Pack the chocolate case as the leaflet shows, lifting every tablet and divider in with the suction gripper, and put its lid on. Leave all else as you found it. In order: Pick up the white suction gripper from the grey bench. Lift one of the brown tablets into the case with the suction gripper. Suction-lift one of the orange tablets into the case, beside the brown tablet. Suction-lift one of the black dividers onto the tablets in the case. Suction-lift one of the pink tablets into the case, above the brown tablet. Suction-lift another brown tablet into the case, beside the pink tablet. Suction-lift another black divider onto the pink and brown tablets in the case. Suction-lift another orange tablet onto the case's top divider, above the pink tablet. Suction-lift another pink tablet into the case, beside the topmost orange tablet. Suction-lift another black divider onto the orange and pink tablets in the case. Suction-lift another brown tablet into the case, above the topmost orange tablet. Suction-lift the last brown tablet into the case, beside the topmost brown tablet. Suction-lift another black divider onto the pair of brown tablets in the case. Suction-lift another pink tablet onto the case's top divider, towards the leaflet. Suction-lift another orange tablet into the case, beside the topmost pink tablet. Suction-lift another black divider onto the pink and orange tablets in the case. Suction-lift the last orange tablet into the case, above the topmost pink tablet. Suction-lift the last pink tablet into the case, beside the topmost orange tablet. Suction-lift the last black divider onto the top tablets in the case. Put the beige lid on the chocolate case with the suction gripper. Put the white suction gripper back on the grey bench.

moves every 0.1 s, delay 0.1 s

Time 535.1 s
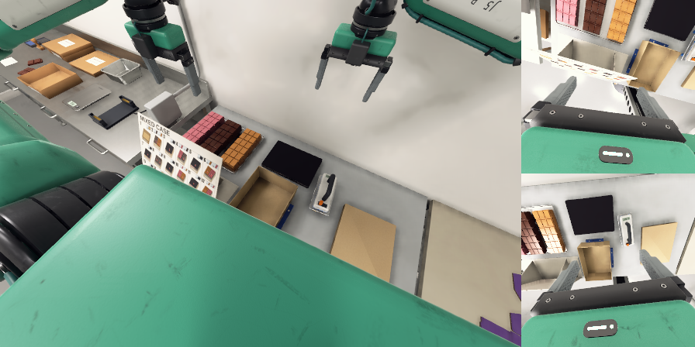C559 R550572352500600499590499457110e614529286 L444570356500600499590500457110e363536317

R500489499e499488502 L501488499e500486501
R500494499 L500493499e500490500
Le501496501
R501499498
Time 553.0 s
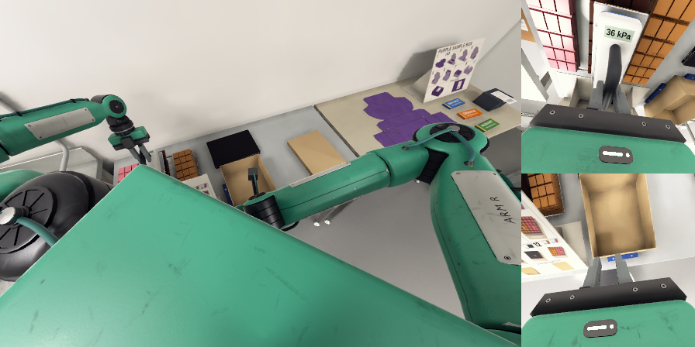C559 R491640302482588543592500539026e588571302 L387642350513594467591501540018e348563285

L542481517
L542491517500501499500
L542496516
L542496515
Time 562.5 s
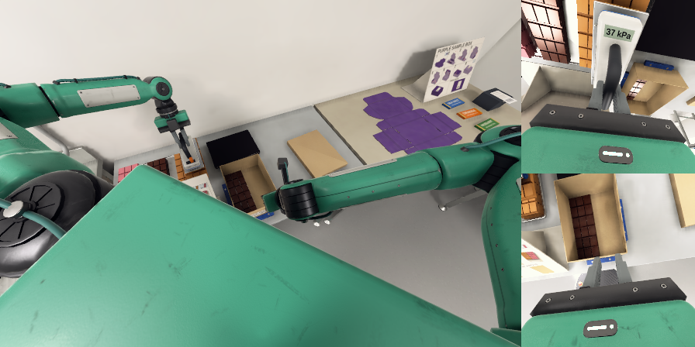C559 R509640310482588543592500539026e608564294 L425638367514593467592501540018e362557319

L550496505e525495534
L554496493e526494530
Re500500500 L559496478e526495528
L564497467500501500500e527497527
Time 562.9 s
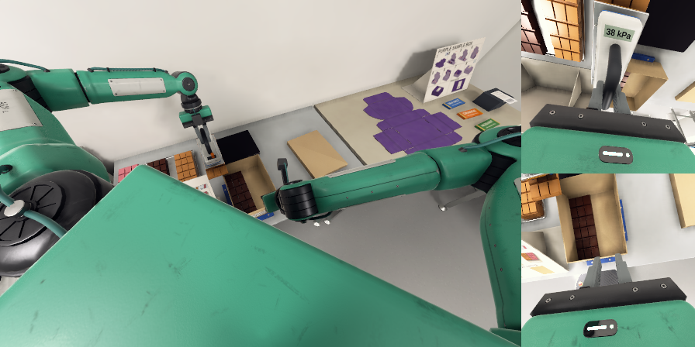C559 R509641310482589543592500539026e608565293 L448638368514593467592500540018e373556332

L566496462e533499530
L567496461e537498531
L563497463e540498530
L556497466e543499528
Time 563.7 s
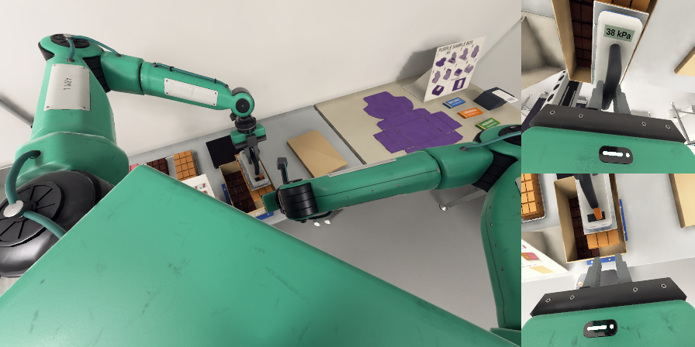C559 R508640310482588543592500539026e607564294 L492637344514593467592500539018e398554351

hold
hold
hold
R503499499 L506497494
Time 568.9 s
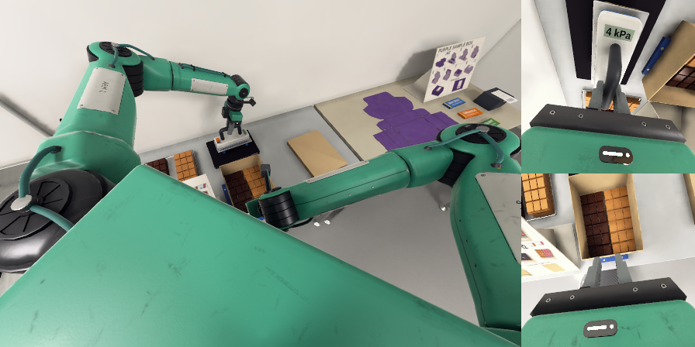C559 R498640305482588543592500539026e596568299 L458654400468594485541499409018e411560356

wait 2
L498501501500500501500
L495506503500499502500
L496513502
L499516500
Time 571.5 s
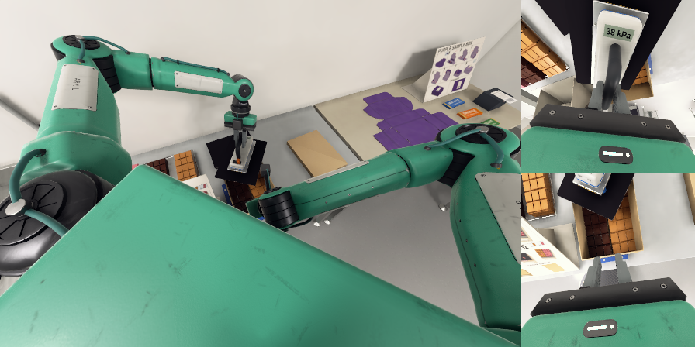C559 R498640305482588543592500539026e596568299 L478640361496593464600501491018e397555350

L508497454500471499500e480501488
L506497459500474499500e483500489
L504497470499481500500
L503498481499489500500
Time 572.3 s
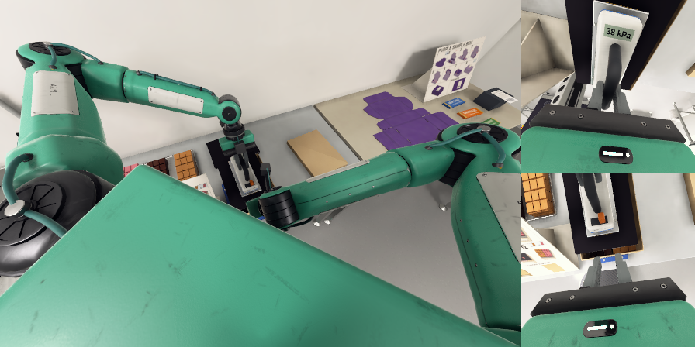C559 R498640305482588543592500539026e596568299 L481639339514593467592500539018e388555345

hold
hold
R503499499 L506499496501500502500
R506499500 L512500494502500505500
R508499501 L516501493502500506500
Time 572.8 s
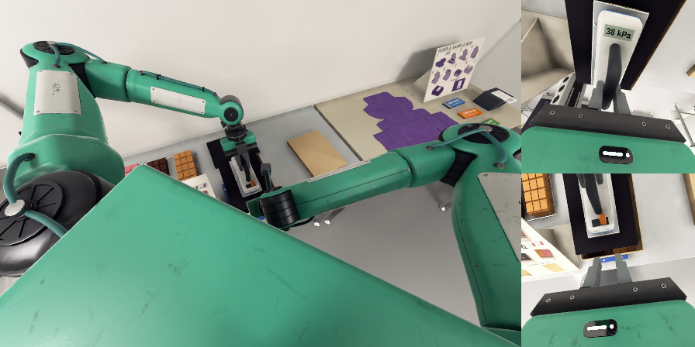C559 R499640306482588543592500539026e598568299 L484640339511594468592503539018e393555348

R507499501 L515501493501500505500
L509501494
R500501499 L504500496
R499506499 L499503498500500498500
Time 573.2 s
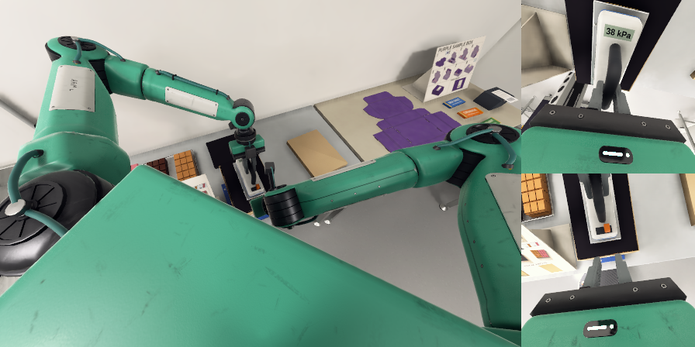C559 R500640306482588543592500539026e598567298 L488641337507595469592506539018e398555351

R499514500 L497509499499500496500
R497528507 L497519500499500495500
R494540516 L497528500499500496500
R491545525 L498532500499500497500e503513501
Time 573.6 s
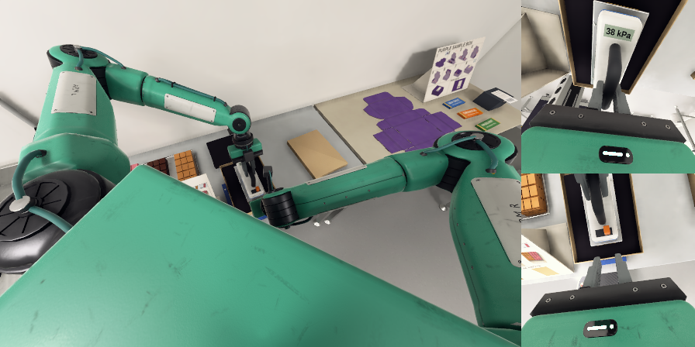C559 R499652310482588543592500539026e596575298 L487650337513594468592501539018e396560350

R488543530 L499530499e507511503
R490532524 L499522499e508510503
R493519515 L499513499e506507502
R492508504501500501500 L500504499
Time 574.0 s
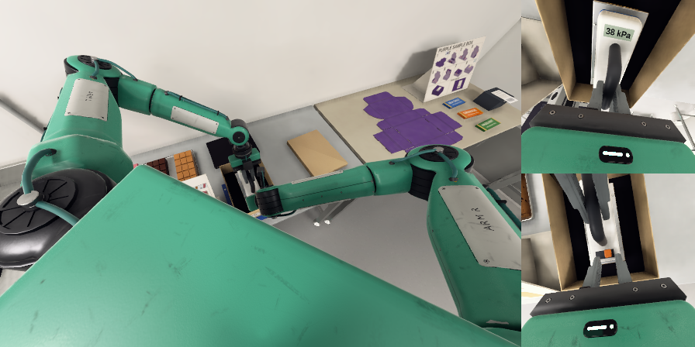C559 R494667321482588543592500539026e591583298 L486662337514593467592500539018e398564350

R490502497
R490499494
R490498494
R494498496
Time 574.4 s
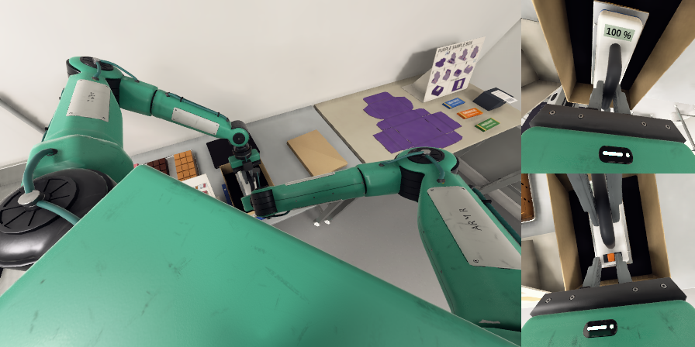C559 R490667320481588543592500539026e587585299 L486662337514593467592500539018e398565351

R498499498
hold
hold
R500493498 L500493498
R502485499 L500485498
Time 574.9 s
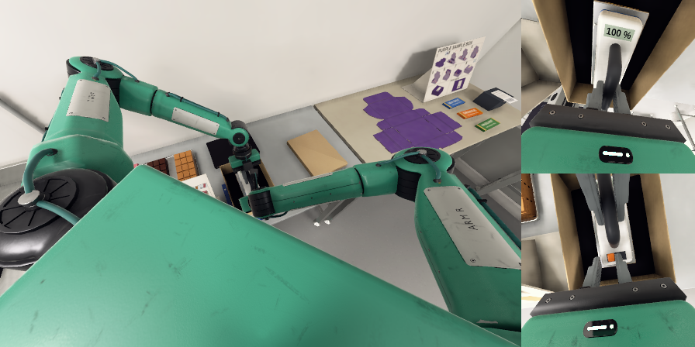C559 R489667319481588543592500539026e586584299 L486662337514593467592500539018e398564350

R508474502 L501472499
R513465504 L501463499
R515460504 L500459498
R514462503 L500462498e494484497
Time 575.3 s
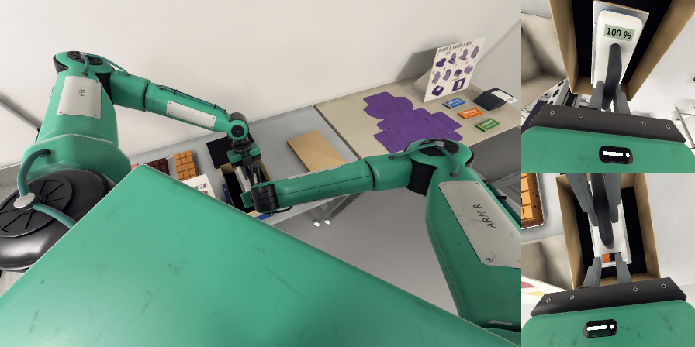C559 R493655321481588544592500539026e592574300 L486649337514593467592500539018e394559348

R509473501 L500472498
R505484496 L500483498
R507493484 L500492499
R511497473 L500496500
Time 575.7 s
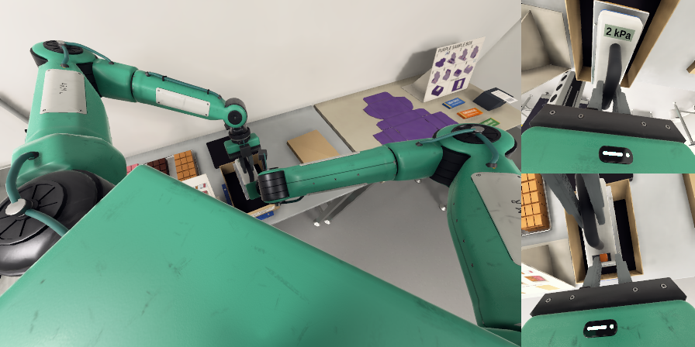C559 R497645321481588544592500539026e596568299 L486639337514593467592500539018e392555348

R513499468 L500497501
R513500468 L500497505
R507499478 L498498513
R501498489 L495498520
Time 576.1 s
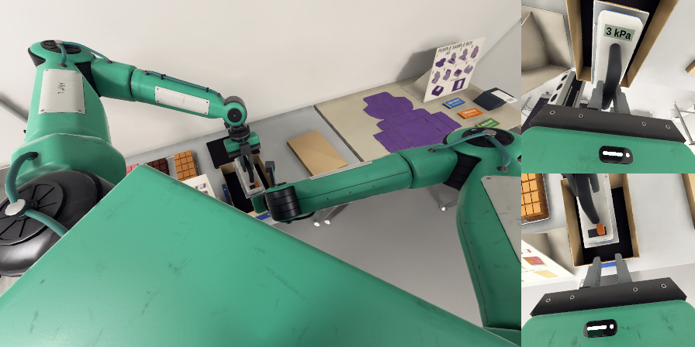C559 R502644308481588544592500539026e600569297 L485639340514593467592500539018e391555348

R494497494 L490498526
R489496494 L484498527
R486494492 L472498522501500500500
R484493491 L460498517e474498480
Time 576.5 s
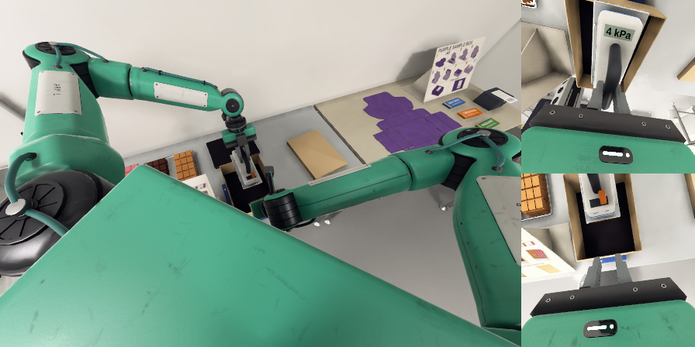C559 R499643306481588543592500539026e596570299 L480639350514593467592500539018e386556344

R483493490 L449497513e467499474
R485493491e485503505 L443497510e464501470
R488495493e489505503 L440498509e465502466
R492496495 L439498510
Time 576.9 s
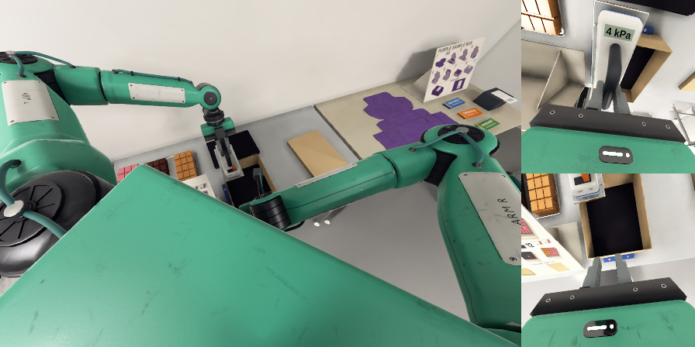C559 R492641303482588543592500539026e589571301 L457639356514593467592500539018e371556330

R497497497 L439498509
L438498508
L436498508501501500500
R500499498 L434498507
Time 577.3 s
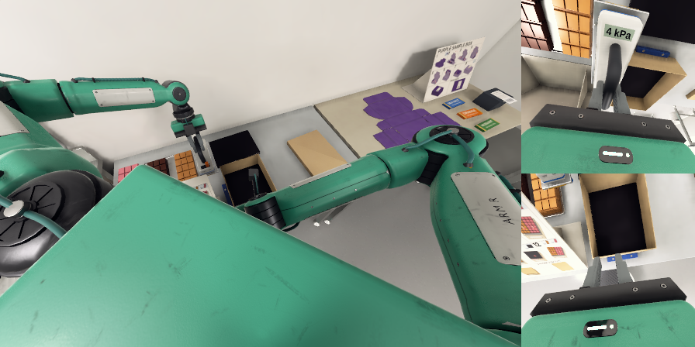C559 R491640302481588543592500539026e588572302 L429639361515593467592499539018e359558313

L432498506
L432498505
L433498499e489505472
L436498492e489507471
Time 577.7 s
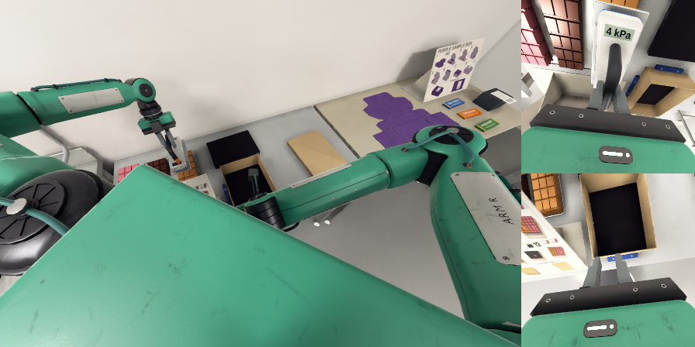C559 R491640302481588543592500539026e589572302 L399639363515593467592499539018e352559299

L438499485e489506468
L440501479e490502468
L442505476e492501470
L443509476e494502474
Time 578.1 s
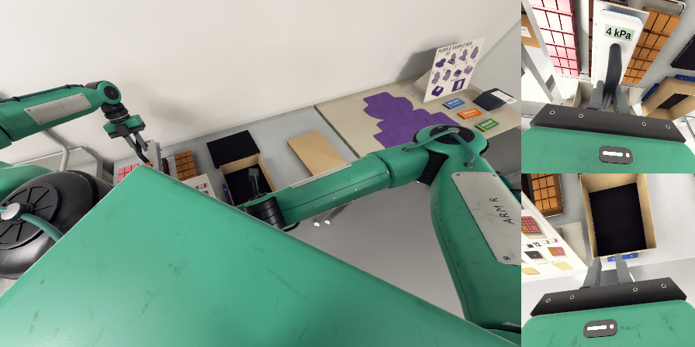C559 R491640302481588543592500539026e589571302 L372640356515593468592499539018e348560285

L447511477e496501480
L454511480e498501488
L467508485e499501493
L480504490
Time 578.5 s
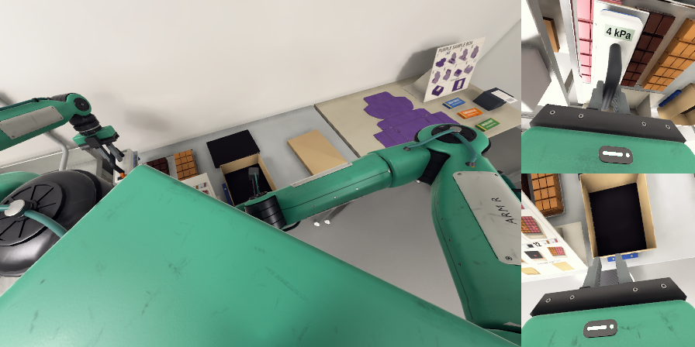C559 R491640302481588543592500539026e589571302 L350646346515593467592499539018e346561277

L491500495
hold
hold
hold
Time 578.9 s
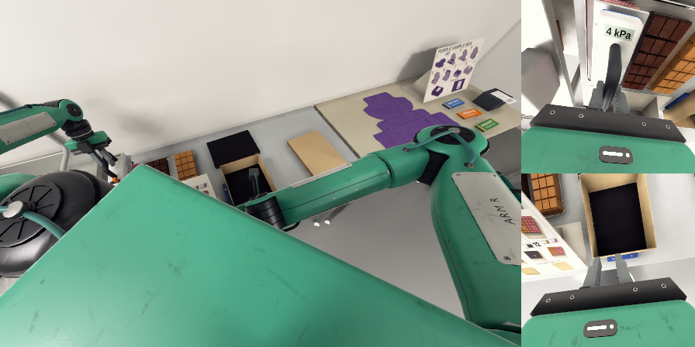C559 R491640302481588543592500539026e589571302 L347647345514593467592499538018e346561276

L503499491
L505502483
L507508477499500501500
L507514477
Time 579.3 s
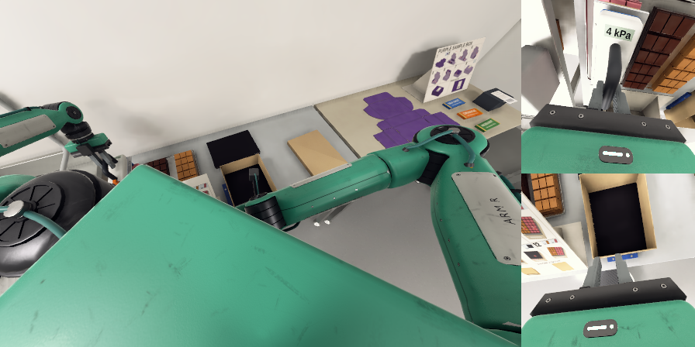C559 R491640302481588543592500539026e589571302 L348649340514593467592500538018e346561272

L505515485
L502511494
L501505499
L501502500
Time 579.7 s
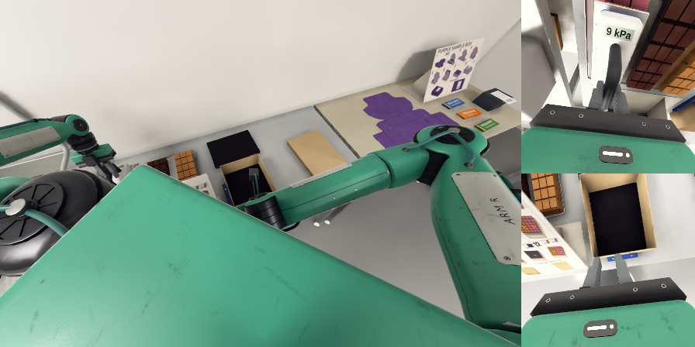C558 R491640302481588544592500539026e589572302 L349655336513593466592501538018e345561272

L501496500
L504487501e500503497
L513471504e499501495
L524459507500500500500e500499499
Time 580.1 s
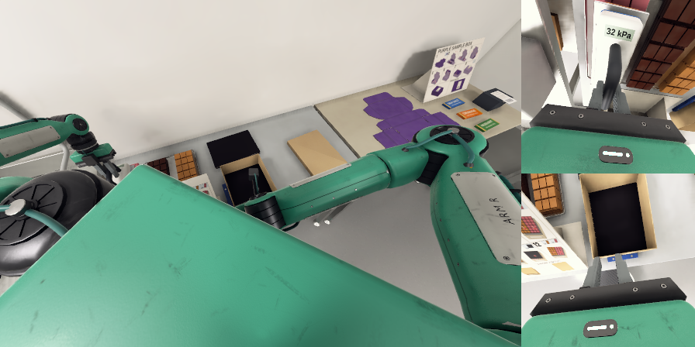C559 R491640302482588543592500539026e589572302 L351652336514593466592501538018e346561270

L536461510
L543468516
L545482518
L545491519
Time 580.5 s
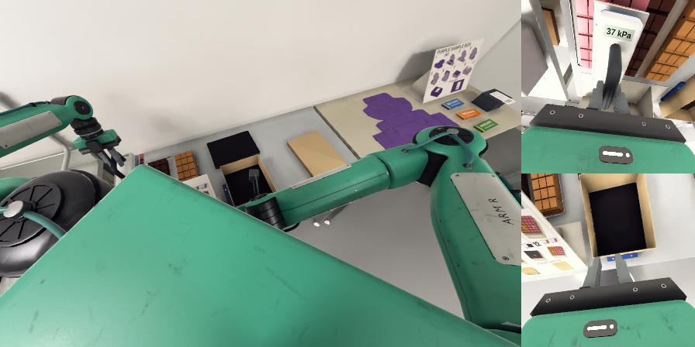C558 R491641302481588544592500539026e589572302 L366639343513593466592501539018e346561275

L546496518e505503530
L546496516
L547495516
L546496517
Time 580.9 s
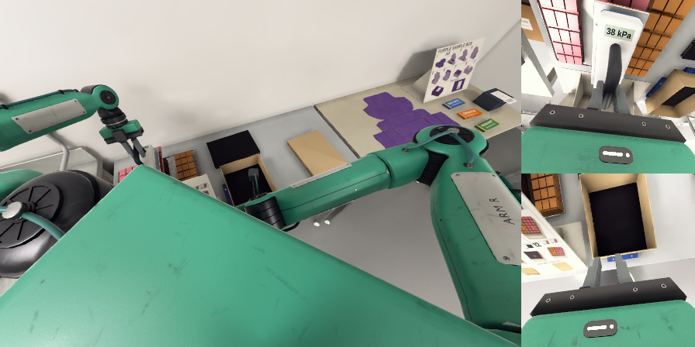C559 R491640302481588543592500539026e589571302 L386637351513593466592501538018e349560287

L546497518
L546497518
L546496517
L546496517
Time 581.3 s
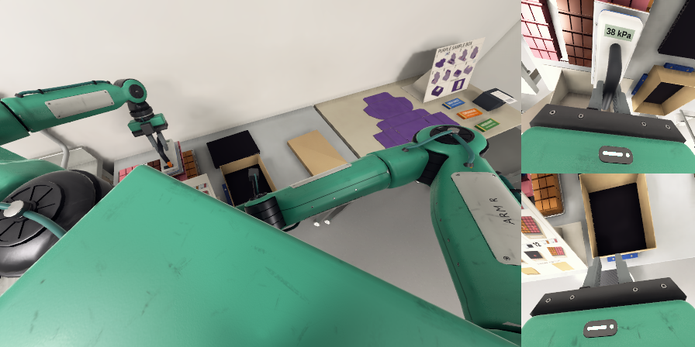C559 R491640302481588543592500539026e589572302 L406638359513593466592501538018e354558304

L546496517
L546496517
L546496516
L547497513
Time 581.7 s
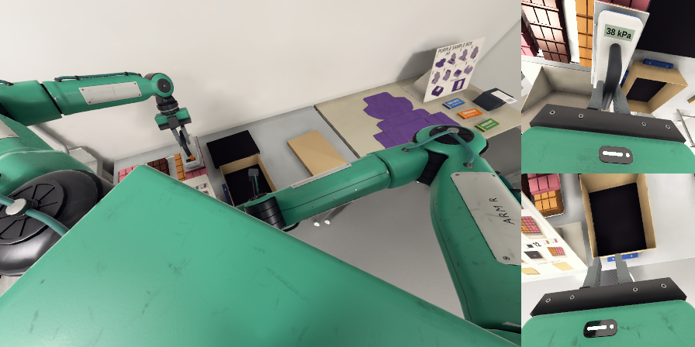C559 R491640302481588543592500539026e588572302 L426637368513593466592501538018e363557320

L552497503e525496533
L556496490e524496529
L559495476e523497526
L560496464500500499500e523499524
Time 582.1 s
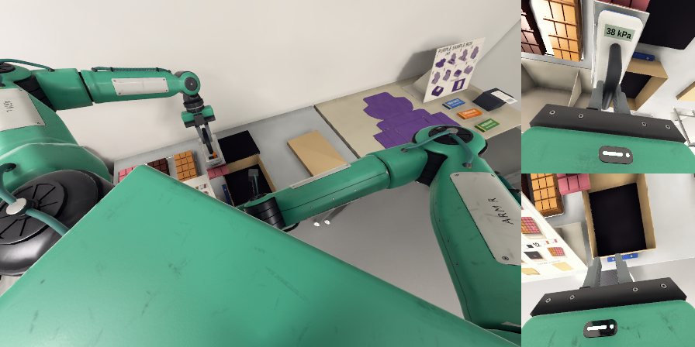C559 R490640302481588543592500539026e588572301 L449638368513593466592501539018e374556333

L553496457e519499519
L542496452500500500500e517500514
L530496450e511500510
L521497453e507501506
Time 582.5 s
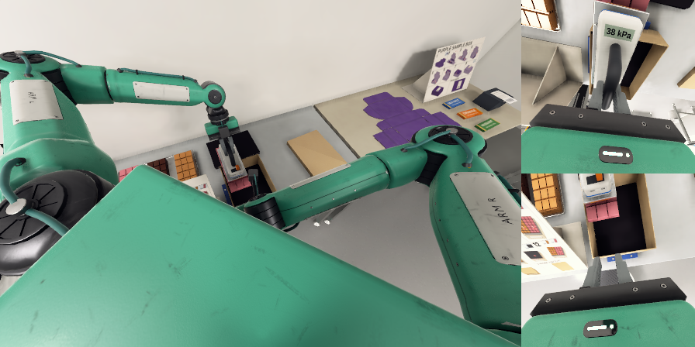C559 R490640302481588543592500539026e588572302 L471638350514593467592500539018e381556339

L513497464e505501505
L508497478e503500503
L504497490e502500502
L501497496e501500501
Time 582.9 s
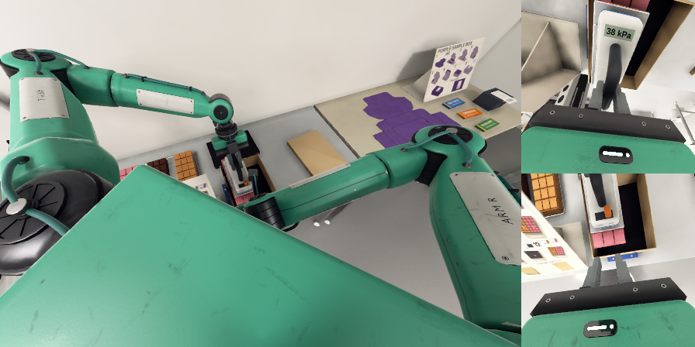C559 R490640302481588543592500539026e588572302 L476637337514593467592500539018e382557341

Le501500501
hold
L500497497
R501499499 L500497492
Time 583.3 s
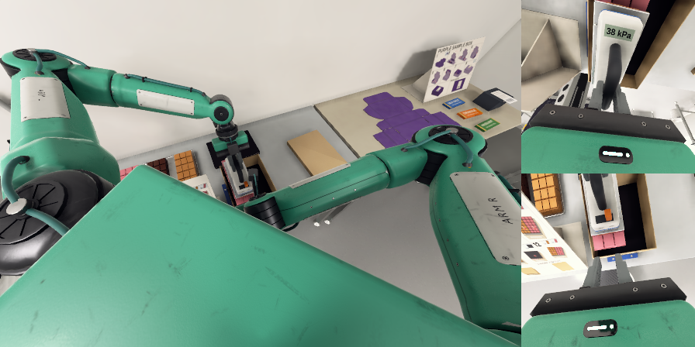C559 R490640302481588543592500539026e588572302 L476637337514593467592500539018e382556341

R502500499 L501498488
R502504499 L501501490500500501500
R501509499 L501506493
R499520503 L500515496
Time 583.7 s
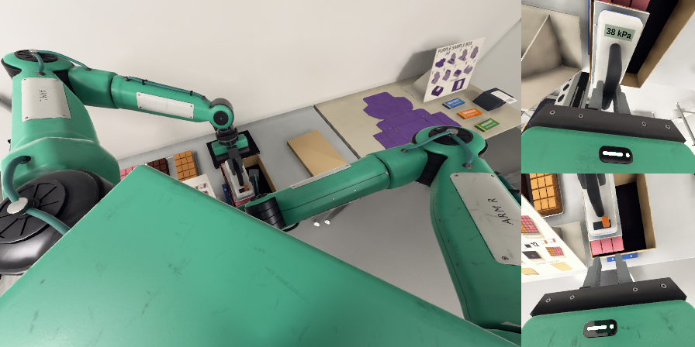C559 R491642302481588544592500539026e588573302 L477639333513593467592501539018e383557341

R496531509 L499525498e507506505
R492538520 L498532498
R489539528 L499533499
R489533527 L499527498
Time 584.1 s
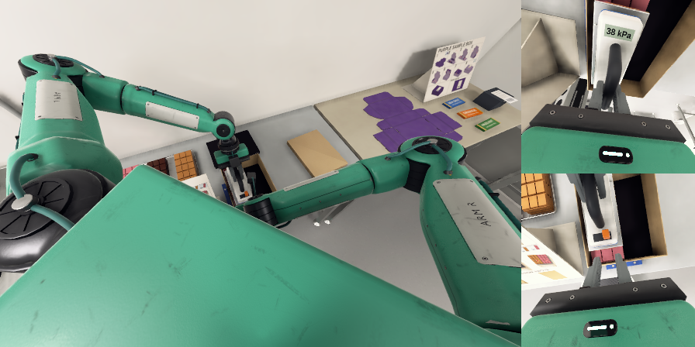C559 R487658311482588543592500539026e584580301 L476653333513593467592500538018e386561343

R491523520 L499518498
R492512509 L499508498
R493504500 L500501498
R490499495 L501498498500499500500
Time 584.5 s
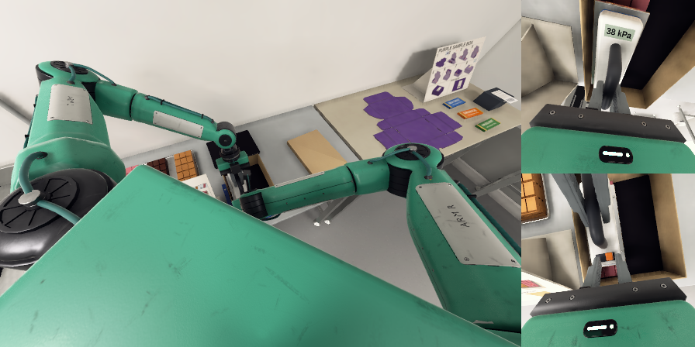C559 R483665316481588543592500539026e580584301 L475659332513593467592501538018e387564344

R487499493
R490499495
R496499497
hold
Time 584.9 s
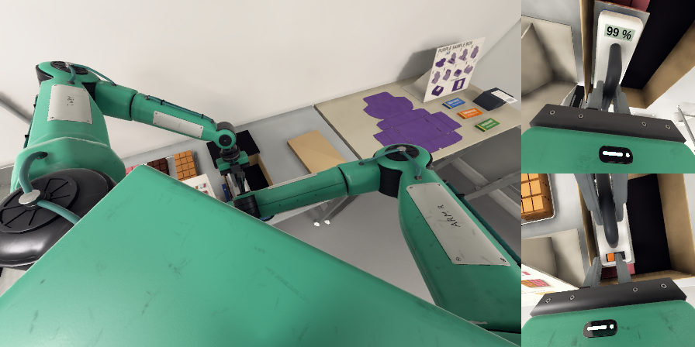C559 R479665315481588544592500539026e577585302 L476659332514593467592501539018e387564344

hold
hold
R500493499 L500492499
R502485499 L500484499
R508473501 L500471499
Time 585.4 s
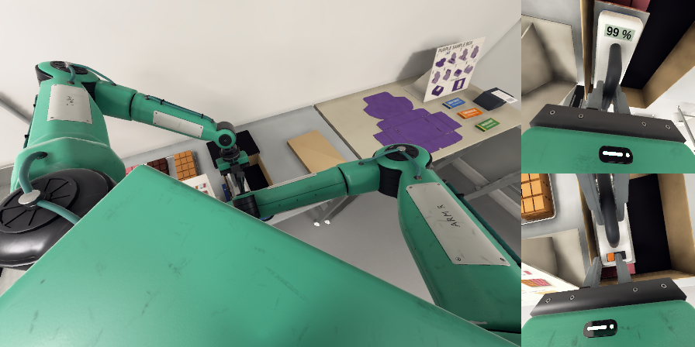C559 R479663315481588543592500539026e577583302 L476657332514593467592501539018e386563343

R513463504 L500463498e492484495
R515462504 L501462498
R513468503 L500467498
R509480500e511489499 L499479499
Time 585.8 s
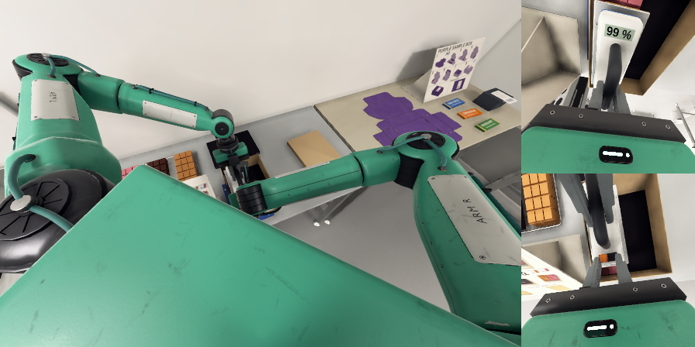C559 R484649317481588544592500539026e584573303 L476643333514593467592500539018e382558341

R505490494e506497499 L500489499
R507496482e507501498
R512499471 L500497500
R513499468 L498498504
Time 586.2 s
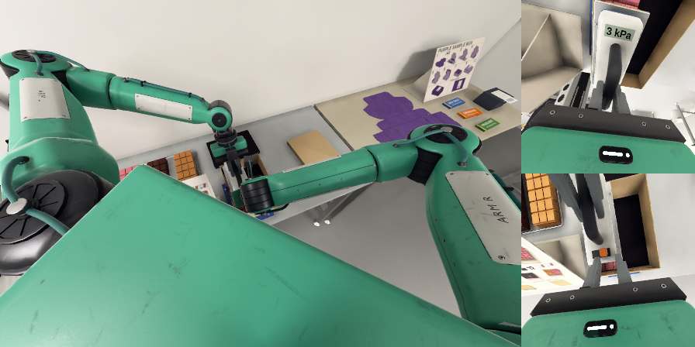C559 R488645312481588543592500539026e588572301 L476639333514593467592501539018e382557340

R512499471 L495498512
R510499483 L487498526
R509498496 L478498538
R513497504 L465498542
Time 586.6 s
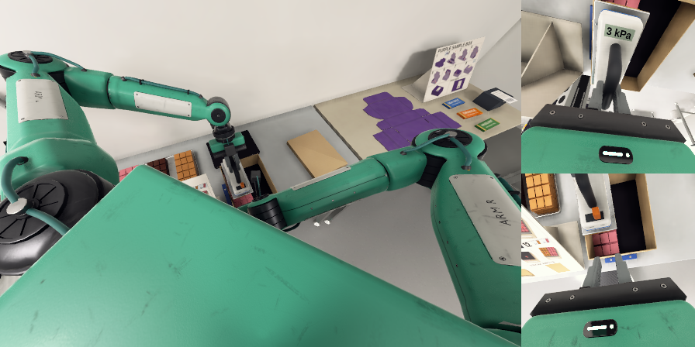C559 R493644303481588544592500539026e590573301 L471639342514593466592501539018e378557338

R518495506 L453498542
R523493507 L442498539e475499476
R524492507500499500500 L436498535e477499476
R523492508 L434497534e480500477
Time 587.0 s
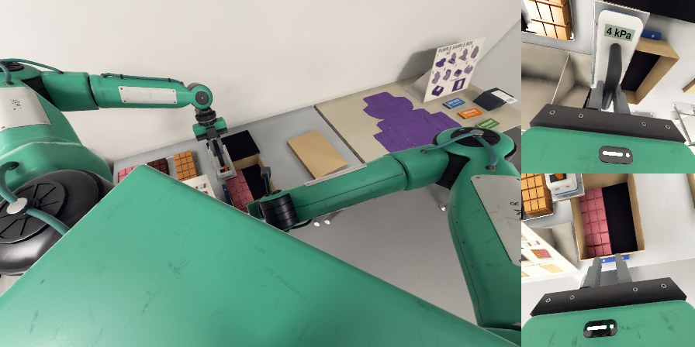C559 R501642306481588543592500539026e601568297 L449640359514593466592501539018e368557326

R521493507 L434497532e485501481
R516495505 L436498524
R510497503 L442498513
R505498500 L448498499
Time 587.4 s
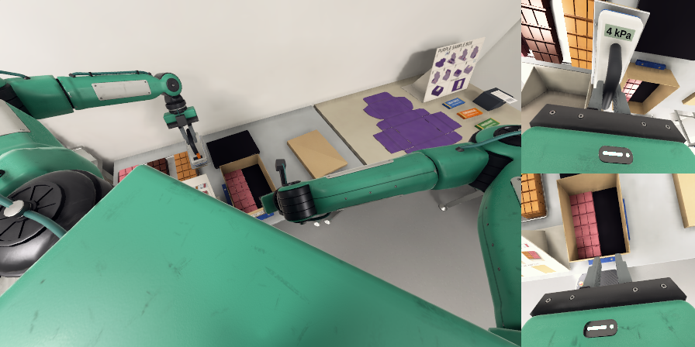C559 R509640310481588543592500540026e608564293 L420639371514593466592501539018e361557317

L452498488
L454501482
L455504481
L456510481
